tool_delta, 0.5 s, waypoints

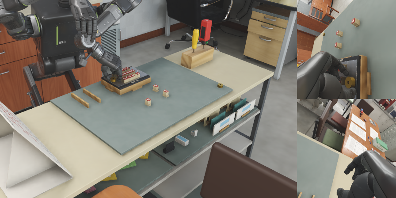R -196 470 1191, 0 100 0, 54 0 -84, 21, tips 15 22 124, 15 72 126, 6 43 74, -10 40 66, -22 39 60. L -124 729 1360, 6 94 33, -98 0 18, 18, tips 16 -24 125, 15 -70 125, 6 -43 74, -10 -40 66, -22 -39 59. Base. Camera 793, 2 52 85, 100 -4 0

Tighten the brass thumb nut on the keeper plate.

R500500500500500500501t500500500i500500500m500500499l500500500 L500502500501500502490t500492500i500507500m500500500r500500499l500500500 B500500500
